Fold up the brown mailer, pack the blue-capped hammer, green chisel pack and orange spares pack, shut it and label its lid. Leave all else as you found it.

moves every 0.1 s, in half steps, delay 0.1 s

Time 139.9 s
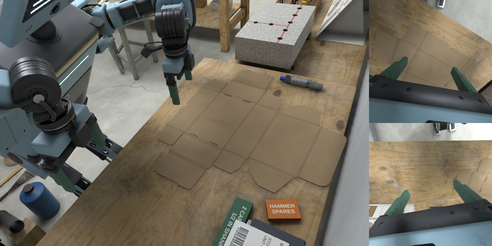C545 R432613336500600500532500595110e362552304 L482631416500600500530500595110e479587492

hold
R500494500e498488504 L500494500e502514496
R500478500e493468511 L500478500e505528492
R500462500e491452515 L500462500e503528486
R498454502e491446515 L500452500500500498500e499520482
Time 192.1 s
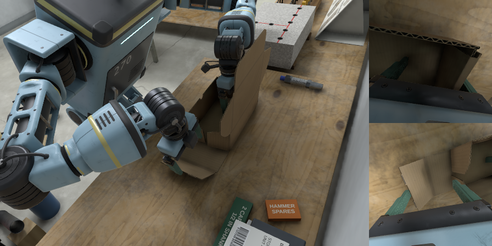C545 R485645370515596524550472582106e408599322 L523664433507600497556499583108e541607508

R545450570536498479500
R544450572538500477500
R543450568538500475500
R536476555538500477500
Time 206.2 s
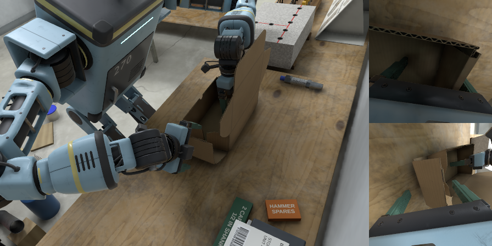C545 R487648374535571561536430562104e393599322 L523664433506600497556499583109e541607508

R523524536
R525498540
R520476532502500498500e524492498
R516460523504500498500
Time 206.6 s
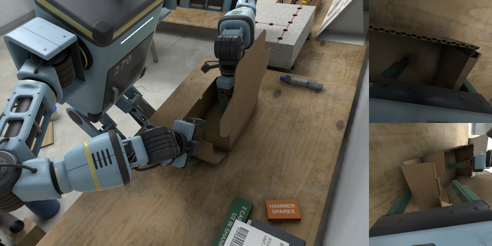C545 R491649381537569562535428560104e399600322 L523664433506600497556499583109e541607508

R518452525508500497500
R521452534510500495500
R523460538513500493500
R525470538513500493500
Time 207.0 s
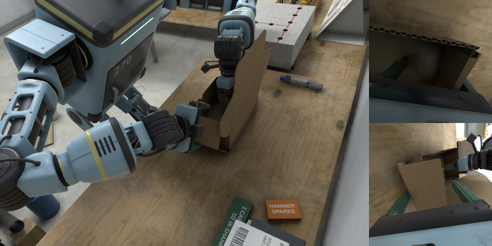C545 R495639388539564567532423555104e402599322 L523664433506600497556499583109e541607508

R521482534510500495500
R516492525506500496500
R509498513
R504500504
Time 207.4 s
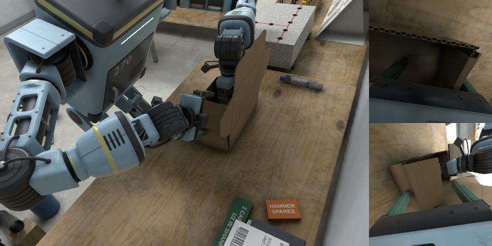C545 R499636394541559569530420551104e406601322 L523664433506600497556499583109e541607508

hold
hold
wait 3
R504502500
hold
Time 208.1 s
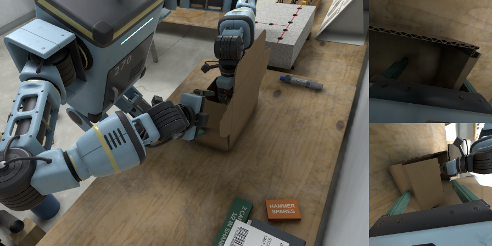C545 R499636394541559569530419551104e406601322 L523664433506600497556499583109e541607508

hold
hold
R498510494500500500478
R497520492496500502460
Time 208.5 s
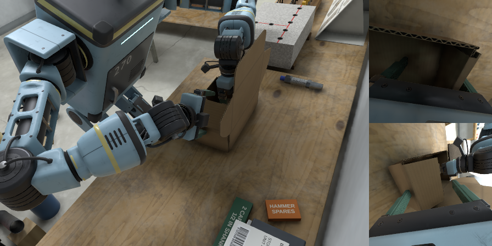C545 R498637394541559569530420551096e406601322 L523664433506600497556499583109e541607508

R497526492483500511466e514484499
R498528496470500520476e538470501
R504526498458500525500
R510524501450502526500
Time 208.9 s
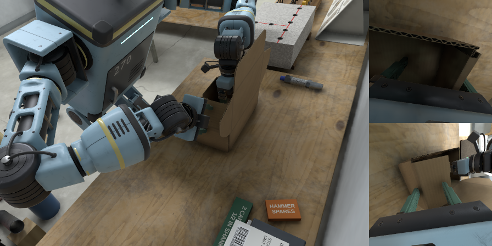C545 R498642393532577555539436566058e414596323 L523664433506600497556499583109e541607508

R514524499446504524500
R515526493442506522494
R517530489441508515500e595456536
R521534486441506509497e593462543
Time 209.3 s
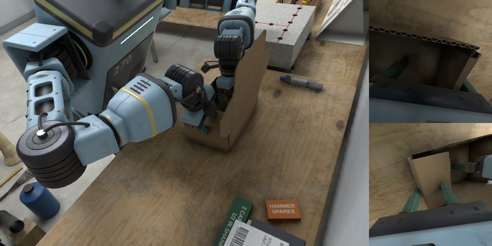C545 R501648392521596517549475584052e434587329 L523664433506600497556499583109e541607508

R523538484450504504500e581480544
R523544486462502497497e557496535
R517546487477502492500
R513544489487500489496
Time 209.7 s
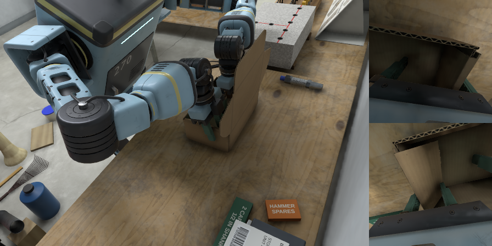C545 R505656389522597487551500586047e446585336 L523664433506600497556499583109e541607508

R505540492
R500532496500500498495
R500520496
R498514494500500500478
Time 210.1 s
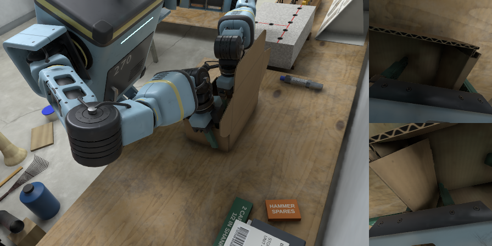C545 R505661388525596485551500586040e447589336 L523664433506600497556499583109e541607508

R495510488
R493508485502498500490
R495506490502498500490
R495506488502500500482
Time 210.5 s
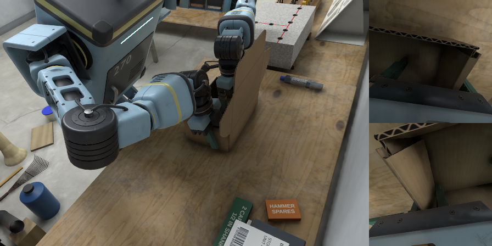C545 R504662386525596485551501586024e445589335 L523664433506600497556499583109e541607508

R497504490
R498502494
hold
R502500498
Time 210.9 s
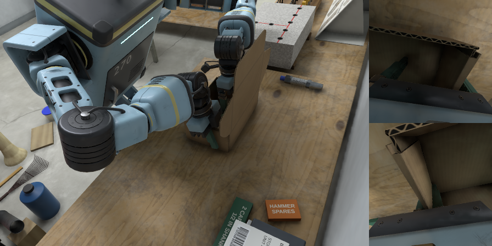C545 R503662384524596485551501586009e443589334 L523664433506600497556499583109e541607508

hold
hold
hold
hold
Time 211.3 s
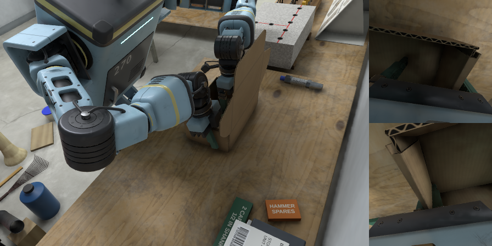C545 R503662384524596485551501586009e443589334 L523664433506600497556499583109e541607508

hold
R502508498
R502516498
R502526498
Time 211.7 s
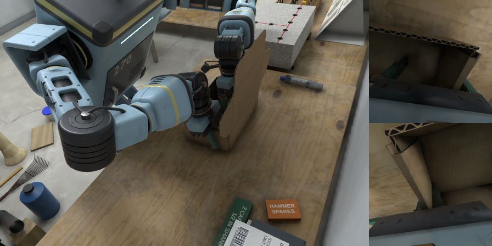C545 R503662384525596485551501586009e443589334 L523664433506600497556499583109e541607508

R502534498
R500536498
R500538498502498500505
R500538498e504510502
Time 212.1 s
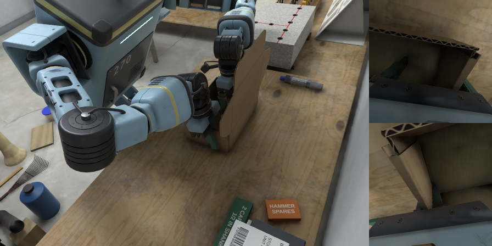C545 R503663384525596484551501586010e444590334 L522664433507600497556499583109e541607508

R500538498e504510502
R500534496e500516500
R502534496498500498500
R502534494496500498497
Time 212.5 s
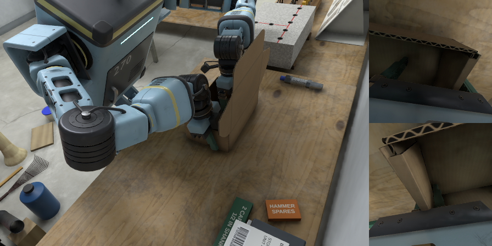C545 R503664385524596487550500586014e444589334 L522664433507600497555499583109e541607508

R502536494
hold
hold
hold
hold
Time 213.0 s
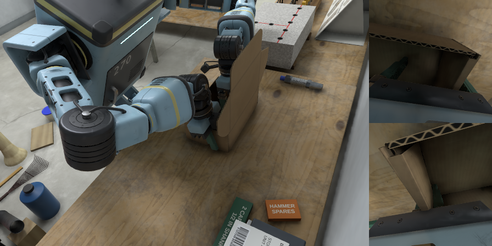C545 R503664385523596486551500586012e444589334 L522664433507600497555499583109e541607508

R502524494498500496518 L502510504
R502512494 L502498504
R502506496 L502488504
R502502496 L502480504
R502492496 L502476500
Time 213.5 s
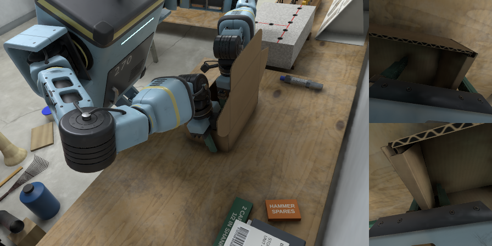C545 R503663385524596486551500586030e443589334 L523662434508600500555496583110e541605507

R502484498 L500480500
R500488500 L500488500
R498496500
hold
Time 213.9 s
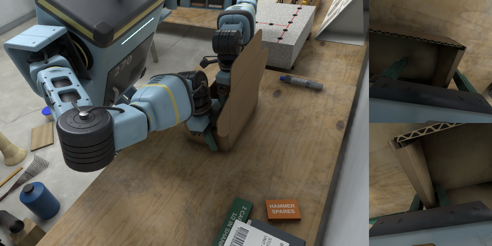C545 R503661384525596485551500586030e443588333 L523659434508600501556495583110e542604506

hold
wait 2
L498500502
R500500502 Le502490502
hold
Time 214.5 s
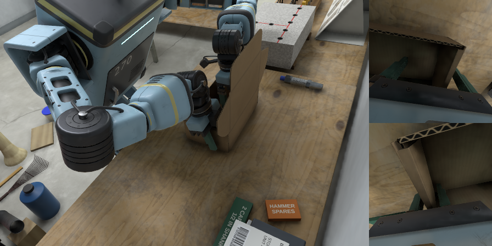C545 R503660384525596485551500586030e443588333 L522659434508600501556495583110e542603506

hold
R498502500
hold
R498474500 L498472502
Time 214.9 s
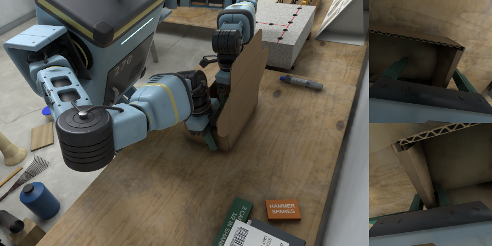C545 R503660384525596485551500586030e443588333 L523659434508600501556495583110e542602506

R498424502e490456497 L496420502
R490394497500494502500e479440492 L505396518
R475398484500484504500 L521410544
R459428465498470506500 L540442573502498502500
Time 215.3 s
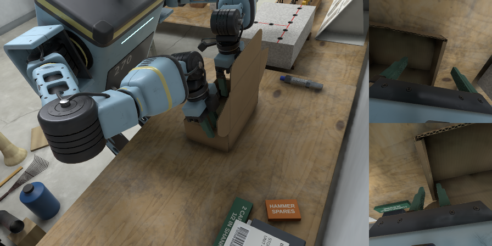C545 R500642383525596487546501589030e437578331 L524641438508600500556495583110e543594511

R446460444497456508500e408486465 L557468593500496504500
R433488431497448512500e393500463 L564490605
R432496426495444512500e390510469 L568496606502498504500
R438498427495444512503e397516478 L577500586502496504491
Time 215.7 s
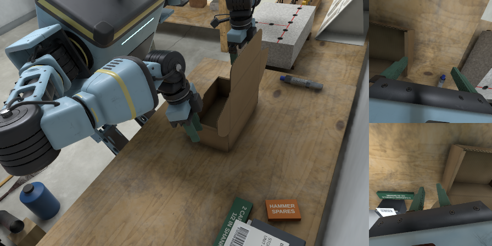C545 R487636369522597493510505599030e415577324 L537636460505600500554497584110e541592536

R450500426497444512500e411514487 L598506556502496504500
R472504428497444512508 L609516513502496504486
R500506428495444512500 L611522469500496504500
R528514426495444512511 L607526440500498504487
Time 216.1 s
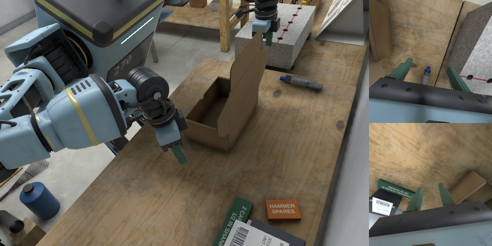C545 R481636353515599499468506595040e402580322 L559638464502600500551499586088e540593538

R556520426495442512500 L604528432500498502500e520502405
R576522428495442512512 L596538433500498502491
R584522428495444512500e587500511 L583552442500498502500
R586524429495444510512e593500521 L555552458500498500500
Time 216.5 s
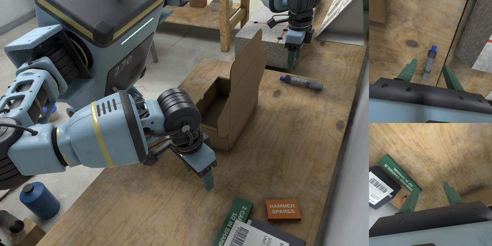C545 R496641337506600501431503573063e416581323 L580646452498600500550501586066e543595518

R586524429495444510500 L526526480
R567518445495456508500 L505506492
R532508474498478502500
hold
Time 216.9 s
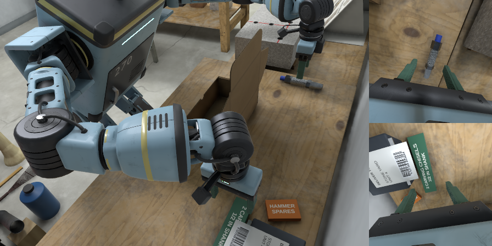C545 R509645326499600501412499548075e432583328 L584650449499600500550500587066e543597514

hold
hold
hold
R511532507498502500487 L506540500500502500488
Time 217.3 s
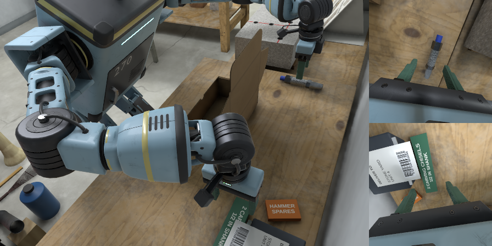C545 R509645326500600500412500548075e431583328 L584650449499600500550500587066e543597514

R517564511498502500484 L510578503500504500478
R515580509 L508576503
R510574501e515526507 L504546500
R502558500e510520505 L500520500
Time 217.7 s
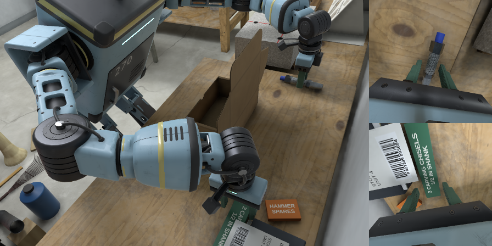C545 R512660328500600500413500549059e435589329 L585664450499600500551500586044e542603513

R500536500
R498518500
R500502500500500500497
hold
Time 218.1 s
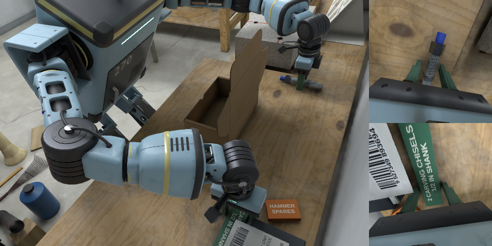C545 R512665328500600500413500549056e436591330 L585664450500600500551500586044e542604513

R500500500500500500479 L500500500500500500472
hold
hold
hold
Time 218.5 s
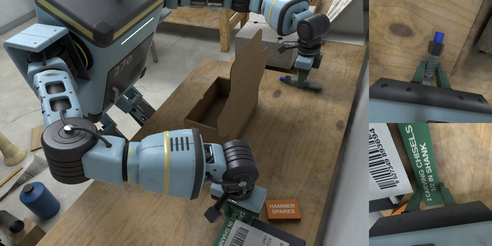C545 R512665328500600500413500549045e436591330 L585664450500600500551500586026e542604513

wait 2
R479476514 L494452504500506500500
R453454532 L485410511500514498500e508454525
R430442551 L464406523500530494500
R417444562 L443434538503546492500
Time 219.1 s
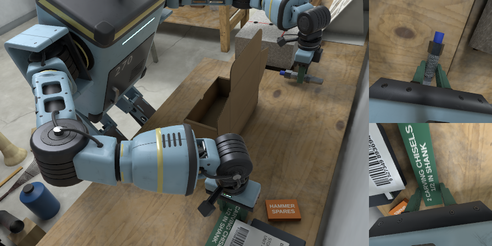C545 R505659332500600499413501549045e426587326 L583653451501600500558499581026e543597519

R419444566e431470483 L436456543503554490500
R422442568502502502500e437470487 L434466543503556490500
R422440570e445476490 L433470541503556490500
R422438568e446476496 L433470541503558492500
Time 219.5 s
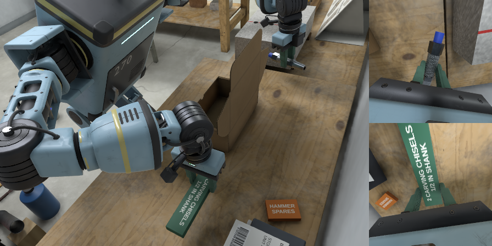C545 R488647346501600500413500550045e412582323 L568644460508600501585492552026e541594534

R422436568 L433468539503558492500
R427442564500502502500 L433472537503556490500
R455464539 L430472525503556490500
R485486513 L425474504503556490500
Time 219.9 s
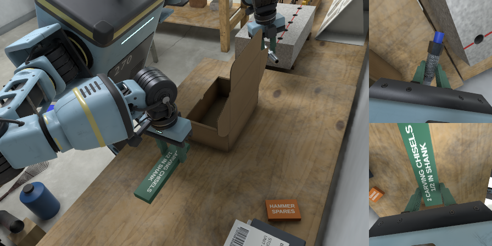C545 R472635360501600500414501551045e404578322 L553639468515599497598485512026e537592546

L424480466503548492500e508484475
R500498500 L425486432502540494500e523488438
L433492408500532496500e527496406
R498498500498500500500 L440498401500524496500e523496389
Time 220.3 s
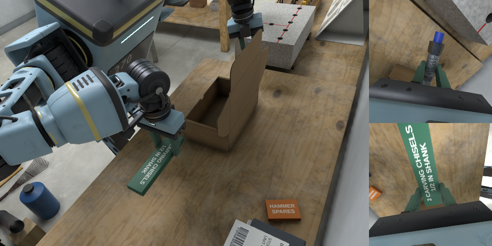C545 R472635360500600500414500551045e404579322 L537636458519598493596480478026e541590534

L444496397500518496500
R500500500 L444500397500518496500
L444500397500520498500
L444500397500520498500
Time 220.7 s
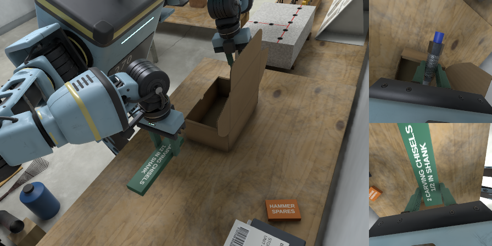C545 R472634360500600500414500551045e404578322 L525636436520598491591478464026e543589508

L444502397500518496500e482494392
L449512404498516496500e474498398
L475548430498512498500e479522434
L503586460e488546471
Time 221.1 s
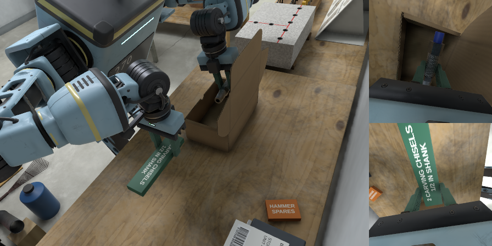C545 R472634360500600500414500551045e404578322 L515639414521597489584476452026e538591487

L520604479e494556494
L521598488e494552498
L512570495
L504542500500500500511
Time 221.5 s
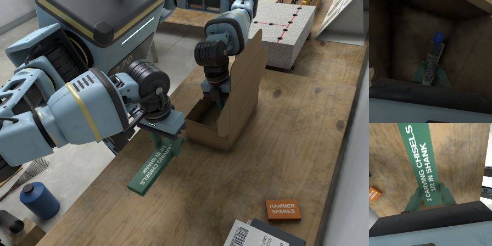C545 R472634360500600500414500551045e404578322 L518660410521597489584476451026e537602486

L502518502
hold
hold
hold
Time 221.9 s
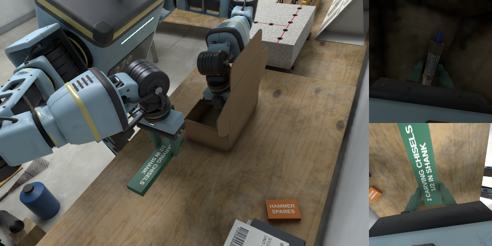C545 R472634360500600500414500551045e404578322 L518663409521597488584476451036e537603486

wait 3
R500496500
hold
R500496500
hold
hold
